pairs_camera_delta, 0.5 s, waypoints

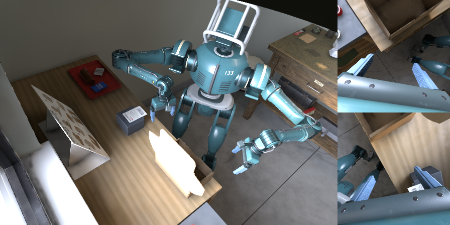R -31 18 1262, -8 71 70, -89 27 -37, 100. L 306 221 1127, -45 57 69, 11 -73 67, 100. Base. Camera 1957, 11 -67 -74

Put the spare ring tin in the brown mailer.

R: position x=-72 y=-28 z=+20 rotation rx=+0.1 ry=+2.6 rz=+2.9 grip=-23 | L: position x=+0 y=+0 z=+0 | base forward=+0 left=+0 turn_left=+0.1
